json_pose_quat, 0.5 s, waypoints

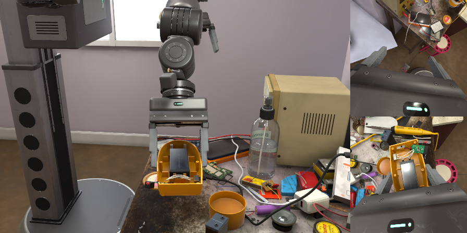R 479 -583 97, 8 -60 -80, -99 -14 0, 83. L 487 -78 214, 29 -55 -79, -89 -46 0, 110. Camera 538 -1134 412, -11 92 -38, 99 12 0
{"right": {"position": [0.479, -0.583, 0.097], "rotation": [0.209, 0.716, -0.622, 0.238], "gripper": 0.083}, "left": {"position": [0.487, -0.078, 0.214], "rotation": [0.170, 0.808, -0.489, 0.280], "gripper": 0.110}}

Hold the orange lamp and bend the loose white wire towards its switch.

{"right": {"position": [0.477, -0.615, 0.044], "rotation": [0.221, 0.683, -0.657, 0.228], "gripper": 0.073}, "left": {"rotation": [0.170, 0.808, -0.490, 0.278]}}
